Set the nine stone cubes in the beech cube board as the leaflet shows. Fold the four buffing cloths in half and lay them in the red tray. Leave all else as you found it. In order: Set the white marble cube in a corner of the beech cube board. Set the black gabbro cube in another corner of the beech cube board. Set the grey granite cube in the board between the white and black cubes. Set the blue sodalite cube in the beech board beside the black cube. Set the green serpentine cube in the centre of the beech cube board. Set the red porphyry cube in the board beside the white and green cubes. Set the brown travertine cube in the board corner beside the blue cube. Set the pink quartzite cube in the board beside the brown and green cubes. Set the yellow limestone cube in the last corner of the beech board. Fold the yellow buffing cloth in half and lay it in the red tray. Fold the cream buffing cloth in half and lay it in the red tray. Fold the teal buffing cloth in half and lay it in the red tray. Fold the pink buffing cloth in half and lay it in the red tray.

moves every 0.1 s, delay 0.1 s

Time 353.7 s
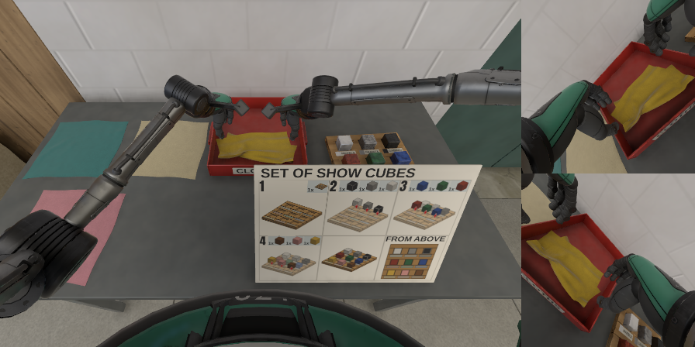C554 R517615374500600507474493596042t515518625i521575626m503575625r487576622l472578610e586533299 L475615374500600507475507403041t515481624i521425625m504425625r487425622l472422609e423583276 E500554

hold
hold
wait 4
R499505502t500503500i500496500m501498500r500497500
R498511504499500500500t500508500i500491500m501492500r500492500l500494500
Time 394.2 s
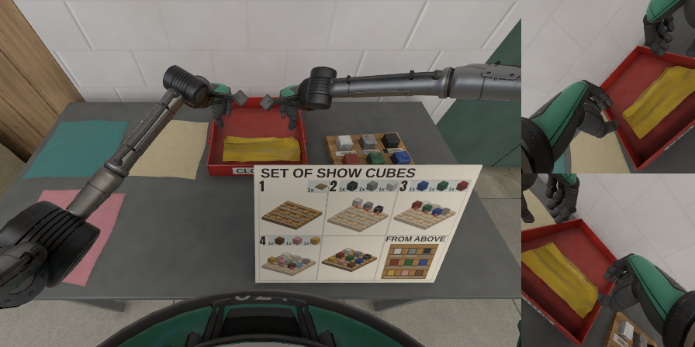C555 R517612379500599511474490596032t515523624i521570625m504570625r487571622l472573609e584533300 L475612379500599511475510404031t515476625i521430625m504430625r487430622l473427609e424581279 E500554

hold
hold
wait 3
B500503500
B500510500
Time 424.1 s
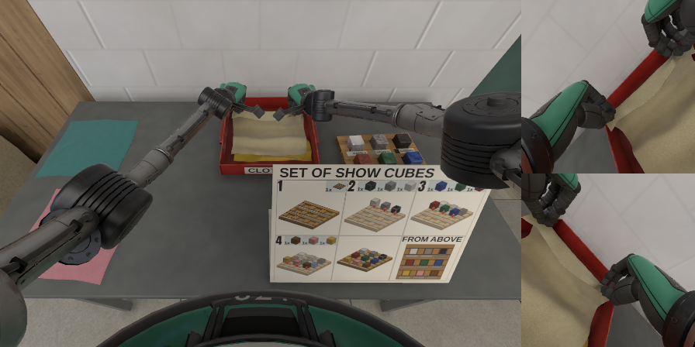C554 R525626406500593536474465590000t516540623i521555624m504553625r487550622l473552609e569551301 L483626406500593536474535410000t513459624i521451625m503450625r487453622l473451609e444573290 E500554

R502509481491500500500 L502508481491500500500
R502508479490500500500 L501508479491500500500
R502508478490500500500 L500507479491500500500
R501507478492500500500 L500506479492501500500
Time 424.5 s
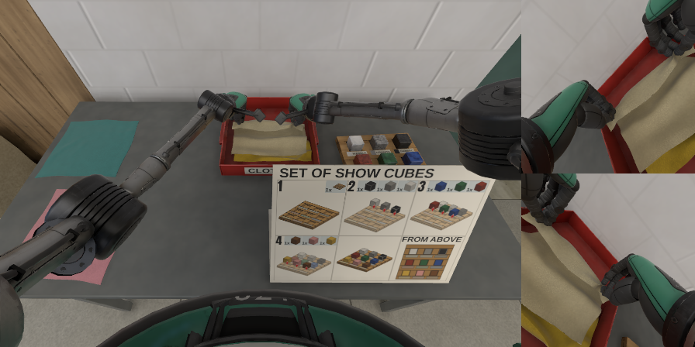C554 R526630398500597524474477594000t516540623i521555624m504553625r487550622l473552609e572547301 L484630398500597524474523406000t513459624i521451625m503450625r487453622l473451609e441576287 E500554

R500506477493500500500 L500506478492501500500
R500505477493500499500 L500505477493500500500
R500504476493500500500e508490499 L500503477494500500500e488507491
R500503476493500500500 L500503477494500500500
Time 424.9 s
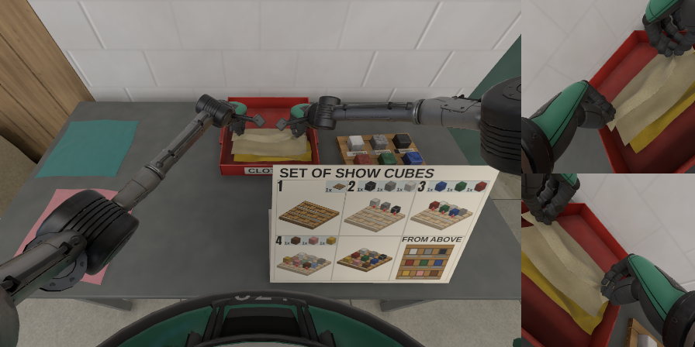C554 R526633386500599512474489596000t516540623i521555624m504553625r487550622l473552609e577544301 L484633386500599511474511404000t513459624i521451625m503450626r487453622l473451609e437580283 E500554

R500502478494500500500 L500502478494500500500
R500502482496500500500 L500502482495500500500
R501501488498500500500 L500501488
R500500494t500505498
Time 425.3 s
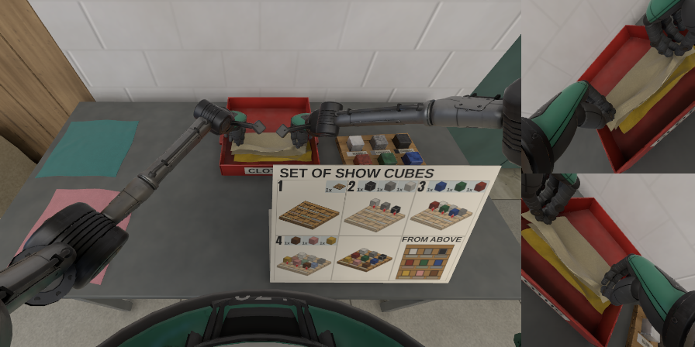C554 R526635378500600505474495596000t516540623i521555624m504553625r487550622l473552609e581541300 L484634378500600505474505404000t513459624i521451625m503450626r487453622l473451609e433583279 E500554

R500499498499500500500 L500500499499500500500
hold
R500500500
hold
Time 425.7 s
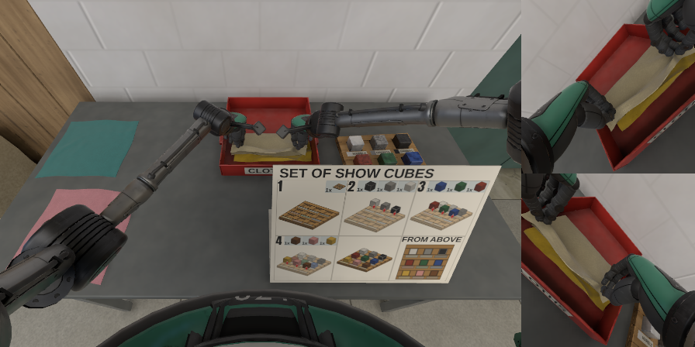C554 R526634376500600503474497597000t516540623i521555624m504553625r487550622l473552609e582541299 L484635377500600503474503404000t513459624i521451625m503450626r487453622l473451609e433584279 E500554

R500501501 L500501501
R500503503 L500503502
R499505504 L500504504
R499505505 L500505505
R499506505 L501506505
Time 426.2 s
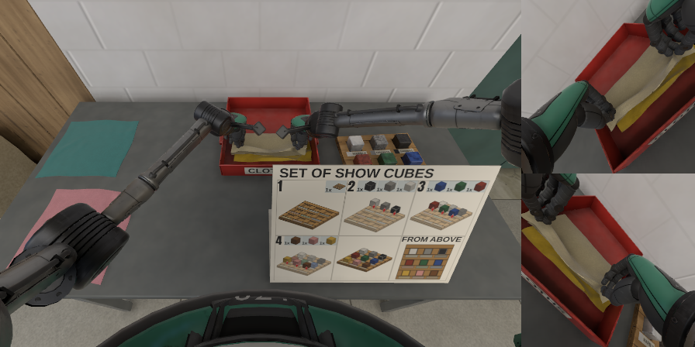C554 R526636378500600504474497597000t516540623i521555624m504553625r487550622l473552609e581542300 L484636378500600503474503404000t513459624i521451625m503450626r487453622l473451609e434583280 E500554

R500506505 L501506504
R500504504 L500504503501500500500
R500502503 L500503502
R500501501 L500502501
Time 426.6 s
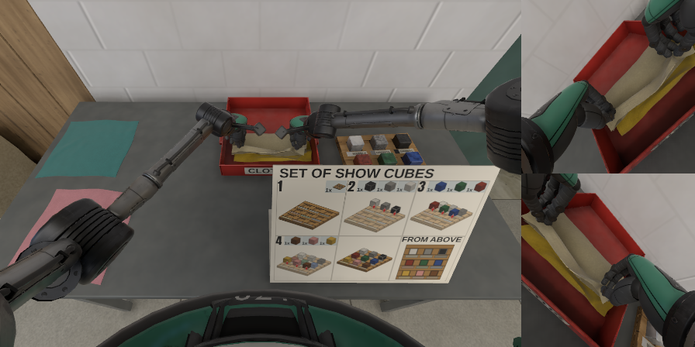C554 R526638380500600503474497597000t516540623i521555624m504553625r487550622l473552609e578544300 L484638380500600504474504404000t513459624i521451625m503450626r487453622l473451609e435582281 E500554

hold
hold
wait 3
R500500500t499503499m500500499r500501500l499501500 Lt502492498i500502499m501501499r500499500l499499500
Rt499497500i500503500m500505500r500507500l499506500 Lt502500499i500492502m500494500r500492501l499492501
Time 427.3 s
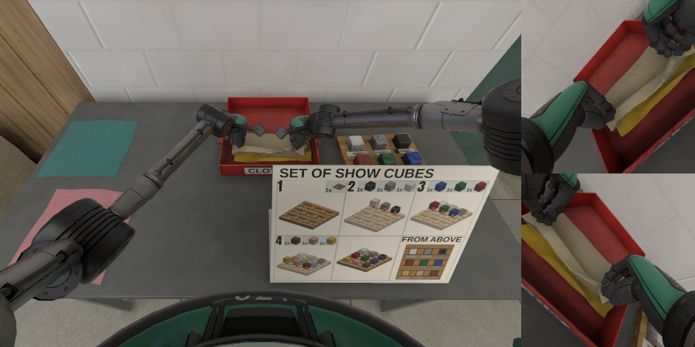C554 R526639380500600504474497597000t516540623i521555624m504553625r487550622l473552609e578544300 L484639380500600504474504404000t513459624i521451625m503450626r487453622l473451609e436582281 E500554

Rt499491501i500509501m500511500r500514500l499512500 Lt502510500i501487501m500487500r500487501l499486501
Rt499489501i500510501m500511500r501511500l500511500 Lt502513500i500484500m500486500r500485500l500484500
Rr500509500 Li500490499m500490500r500489500l501490499
Rl501506500 Li499493499r500493499l501494499
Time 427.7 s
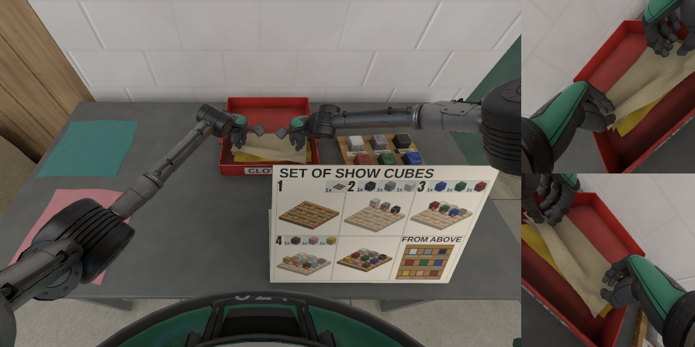C554 R526639380500600504474497597015t515532624i521562625m504562625r488561622l472562609e578544300 L484639380500600504474504404011t515466624i522441626m504439625r487441622l472438610e436582281 E500554

hold
Rm500501501
hold
hold
hold
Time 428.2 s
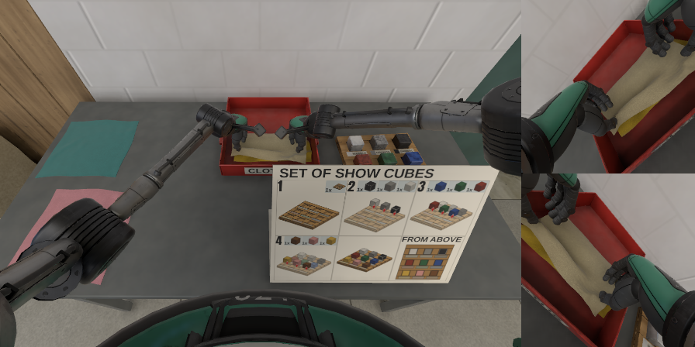C554 R526639380500600504474497597022t515529624i521565625m504566625r487565622l473568609e578544300 L484639380500600504474504404022t515472624i521434625m504435625r487434621l472432609e436582281 E500554

hold
R500493500500501500500t500495501i500505500m500505500r500505500l500505500 L499493500t500505500i500495500m500495500r500495500l500495500
R501487500 L499486500
R501481500 L499481500
R500477499501500500500t500498500r500502500e509485500 L500477500
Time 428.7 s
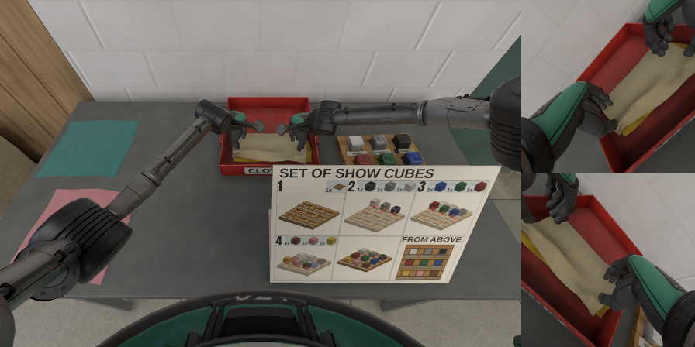C554 R526635380500600504475497597030t515525625i521569625m504570626r487570622l473572609e579543300 L484635380500600504474504404030t515476624i521430625m504430625r487430621l472428609e435582281 E500554

R500475499e509482499 L500475500501500500500
R501476499502500500500e510485498 L500475499502500500500
R500475499503500500500 L500475499502500500500
R500476498502500500500 L500477498502500500500
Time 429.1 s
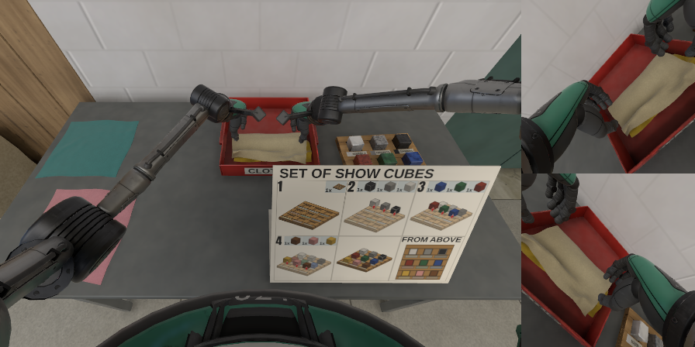C554 R526625380500600506475494597032t515523625i521570625m504571626r487571622l473573609e583536300 L484624380500600506474506404032t515476624i521429625m504430625r487429621l472427609e433581281 E500554

R499475498502500500500 L500475498503500500500
R500477498502500500500 L500477498
R500482498 L500482498501500500500
R500487499501500500500 L500487499501500500500
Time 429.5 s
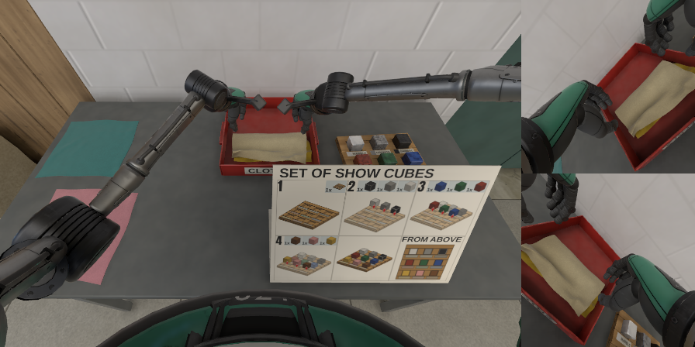C554 R526615379500600509475491596032t515523625i521570625m504571626r487571622l473573609e588531298 L484615379500600509474509404032t515476624i521429625m504430625r487429621l472427609e430581281 E500554

R500493500 L500493500
hold
R500500500
hold
R500501500t500504500i500497500m500496500r500497500l500497500
